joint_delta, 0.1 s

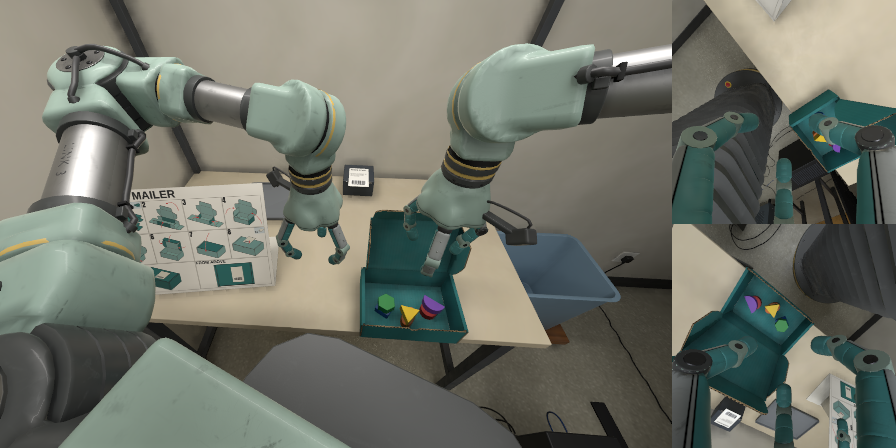R joints 122 12 -108 108 143 -85 -9, 400 0 339, 0 0 -100, -50 87 0, 64, tips 0 -40 147, 35 20 147, -35 20 147. L joints 108 48 -96 134 137 -105 -47, 351 191 299, 0 0 -100, 97 26 0, 60, tips 0 38 146, 33 -19 147, -33 -19 147. Torso joints 421. Base. Camera 97 34 676, 62 29 -73, 42 -91 0

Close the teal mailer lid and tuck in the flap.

R500499500499500500500501t500500500i500500500m500500500 L500501500500500500499499t500500500i500500500m500500500 B518453566
